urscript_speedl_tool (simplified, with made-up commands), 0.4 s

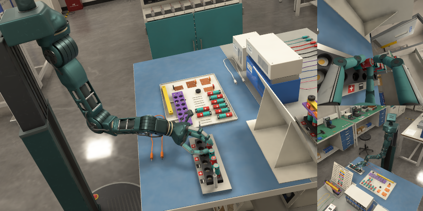R 51 799 841, 84 25 -49, -33 -49 -81, 25, tips 0 -22 151, 15 9 151, -20 11 152. Base. Camera 880, -10 57 82, 98 18 0

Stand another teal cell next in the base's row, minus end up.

speedl(in_tool([0.036, 0.019, -0.056, 0.00, 0.00, 0.00]), a=5)
rq_move(212)
set_thumb([0.000, 0.000, 0.000])
set_index([0.000, 0.000, 0.000])
set_middle([0.000, 0.000, 0.000])
set_base([0.000, 0.000, 0.000])
